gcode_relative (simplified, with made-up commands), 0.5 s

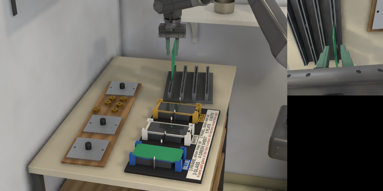R 646 -236 166, 0 0 -100, 97 26 0, 24. Base. Camera 17 1526 948, 35 -81 -47, -92 -39 -2

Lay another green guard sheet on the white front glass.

G91 G1 X0.0 Y0.0 Z0.0 A0.0 B0.0 C0.0 S0.0
